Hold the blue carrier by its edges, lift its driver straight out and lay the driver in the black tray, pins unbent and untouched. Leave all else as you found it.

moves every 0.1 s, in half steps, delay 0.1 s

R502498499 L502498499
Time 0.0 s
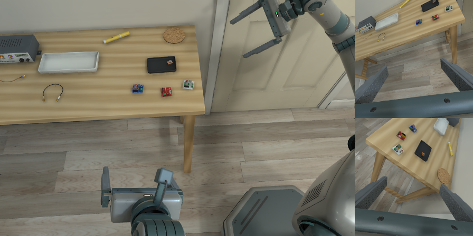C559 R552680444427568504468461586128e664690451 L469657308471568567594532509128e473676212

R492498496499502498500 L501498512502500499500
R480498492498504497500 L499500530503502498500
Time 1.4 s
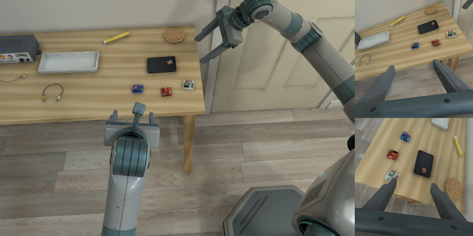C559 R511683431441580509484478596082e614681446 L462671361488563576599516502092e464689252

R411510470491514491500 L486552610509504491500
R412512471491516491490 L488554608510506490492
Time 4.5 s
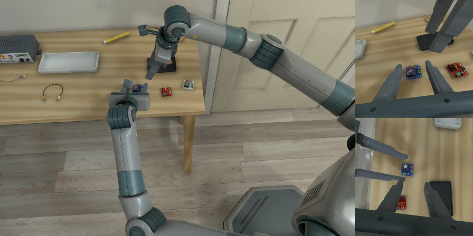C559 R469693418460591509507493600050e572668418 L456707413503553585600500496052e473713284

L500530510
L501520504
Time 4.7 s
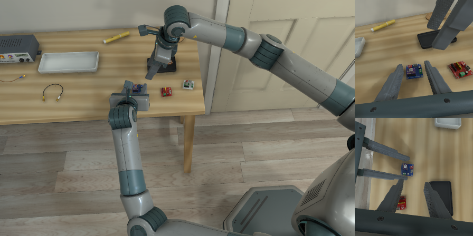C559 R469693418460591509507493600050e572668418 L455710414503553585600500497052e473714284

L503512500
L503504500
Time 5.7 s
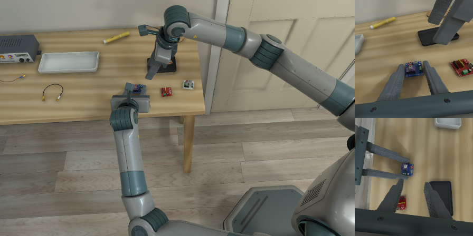C559 R469693418460591509507493600050e572668418 L455712414502553585600500498041e474715284

L503496500
L504484499
R503498500500500500495 L504472499500502503500
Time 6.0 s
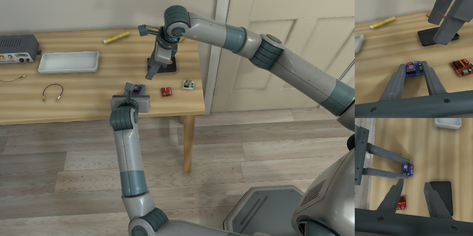C559 R469693418460591509507493600050e572668418 L455712414502553585600500498041e474715284

R501492494 L508462497501502512500
R496486488500500500491 L510462498503502522500
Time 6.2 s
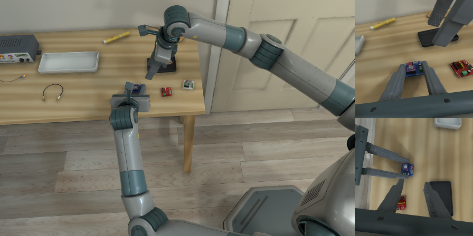C559 R469693418460591509507493600045e572668418 L456710414502553585600500498041e473714284

R490478478499500498500 L514468495505502531500
R483474473497500495491 L515472494507502534500
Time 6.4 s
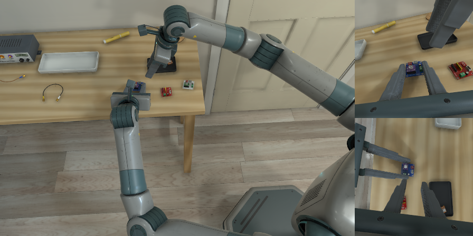C559 R468692417461591509507494600036e571668417 L456707414500553585600505497041e473713284

R478480469496500491500 L515480494505502531500
R475494468495498486497 L515486494504504527500
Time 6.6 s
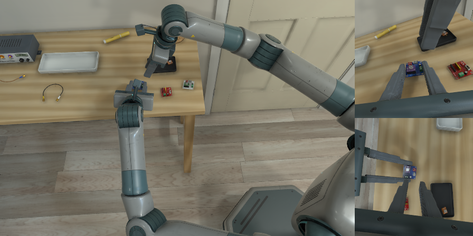C559 R466690415462592508507495600027e568663412 L457704413494550586598518497041e472713282

R477514474495498486500 L515490497503502518500
R480530485496500488500 L510492498502502513500
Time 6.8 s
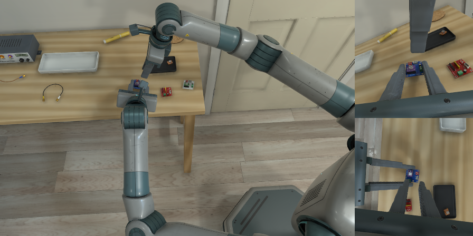C559 R464690412466594506506496600024e563660406 L459704413491549587597526496041e472713281

R485536493
R489534498500500497500
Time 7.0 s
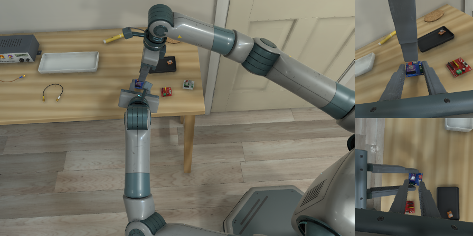C559 R462692410469595505505497600024e562660403 L459703413490548587596528496041e472713281

R493528500
R496522501
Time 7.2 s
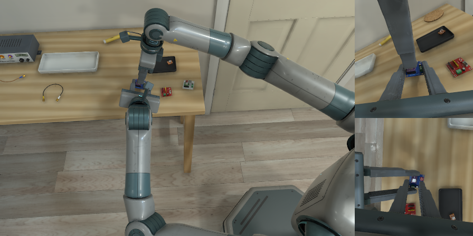C559 R461696410471596505505497600024e560661401 L459703413489548587595530495041e472713281

R497516500
R499512498
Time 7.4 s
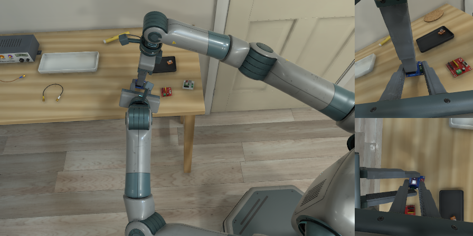C559 R460698410471595505505497600024e560662401 L459703413489548587595529495041e472713281

hold
hold
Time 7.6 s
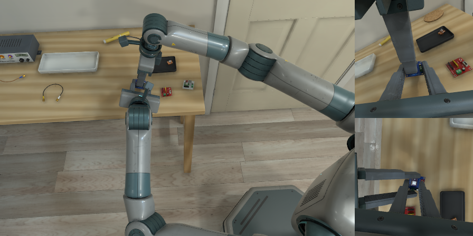C559 R459699410471595505505497600024e560662400 L459703413489548587595529495041e472713281

hold
hold
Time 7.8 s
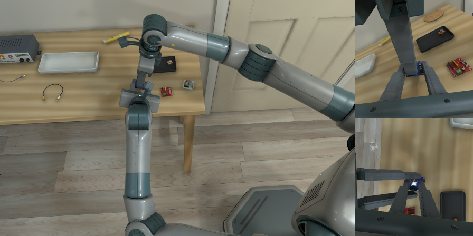C559 R459699410470595505505497600024e560663400 L459703413489548587595529495041e472713281

R503504500
R501510502
R501514502
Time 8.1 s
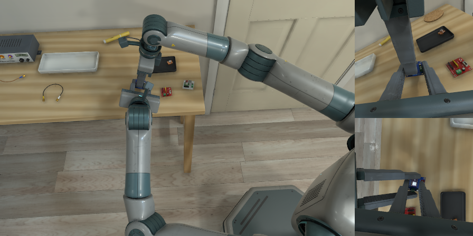C559 R459699410470595505505497600024e560663400 L459703413489548587595529495041e472713281

R500512500498500501495
R502508499
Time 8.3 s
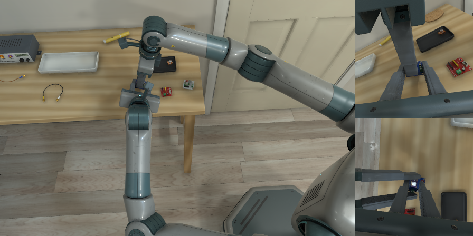C559 R459701411471595505505497600024e560663400 L459703413489548587595529495041e472713281

R502504499
R504500499500500500500
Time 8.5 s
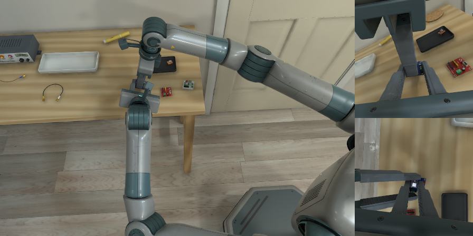C559 R459702410470595504505497600019e560664401 L459703413489548587595529495041e472713281

hold
R504498499500500500495
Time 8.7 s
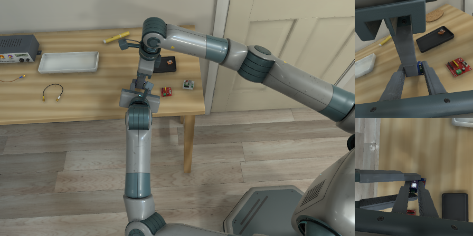C559 R459702411470595504505497600019e560664401 L459703413489548587595529495041e472713281

hold
R503498498500500500493
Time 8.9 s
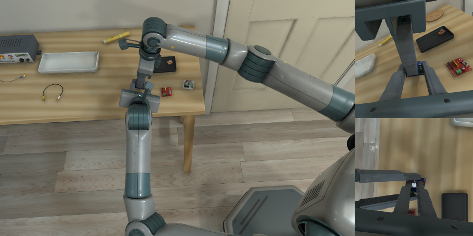C559 R459702411470595504505497600015e560664401 L459703413489548587595529495041e472713281

hold
hold
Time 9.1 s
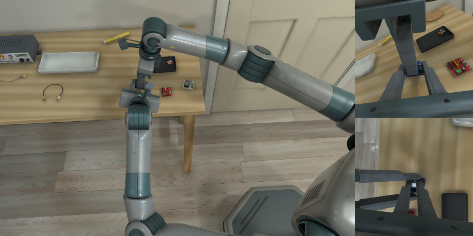C559 R459702411471595504505497600015e559664400 L459703413489548587595529495041e472713281

hold
hold
hold
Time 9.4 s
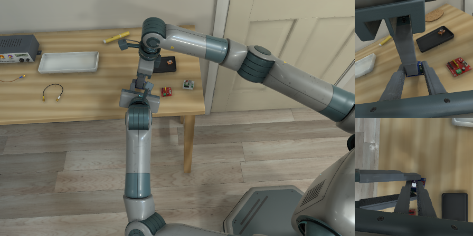C559 R459702411471596505505497600014e559664400 L459703413489548587595530495041e472713281

R504496499
R504492499
R506490498
R508486497
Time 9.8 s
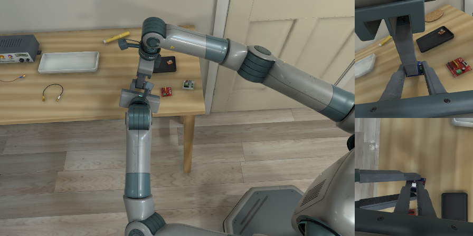C559 R459702411471596504505497600014e559664400 L459703413489548587595530495041e472713281

R509482499
R509480499
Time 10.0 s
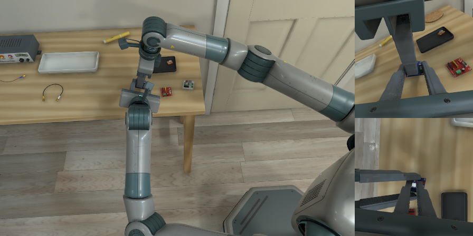C559 R459701410471595505505497600009e559664400 L459703413489548587595530495041e472713281

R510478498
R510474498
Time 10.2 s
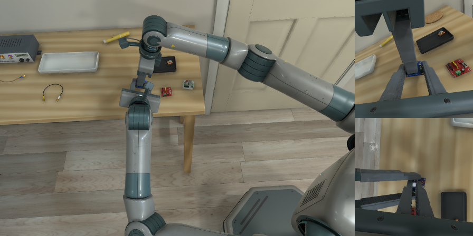C559 R459700410471596505505497600009e560663401 L460702413490547588595530495041e472713281

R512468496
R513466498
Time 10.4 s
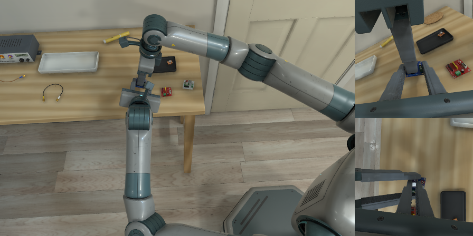C559 R460698410471595505505497600009e560662401 L460702412489547588595530495041e472713281

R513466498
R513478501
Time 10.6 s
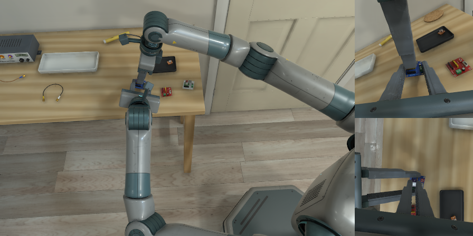C559 R461695410471595505505497600009e561661401 L459703413489548587595529495041e472713281

R507484500
hold
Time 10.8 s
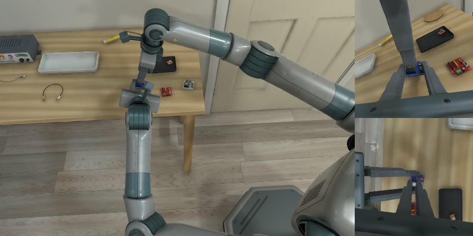C559 R461694410470595504505497600009e561660401 L459703413489548587595529495041e472713281

hold
hold
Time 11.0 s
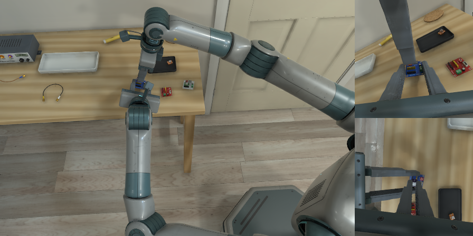C559 R461693410471595504505497600009e561659401 L459703413489548587595529495041e472713281

hold
R511490512500500497500 L500500500499500496500
R518482526 L497502502498498487500
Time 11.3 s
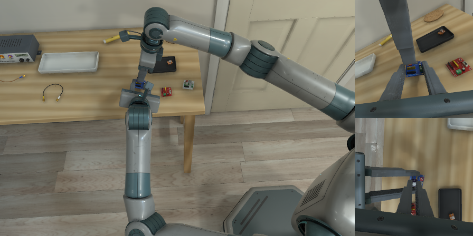C559 R461693410471596504505497600009e561659401 L459703413490548587596529495041e472713281

R530476547503500493500 L491508504496498476500
R540480565504502492500 L487512506495498469500
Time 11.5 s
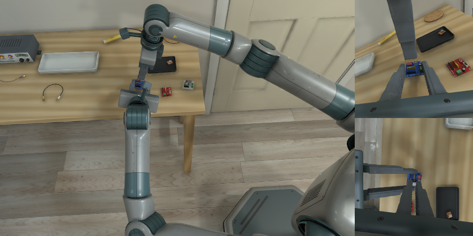C559 R462692413472596505505497600009e561658400 L459704413491549587597525496041e472713281

R548490583503502491500 L487520506495498465500
R552502593503502491500 L488524504496496466500
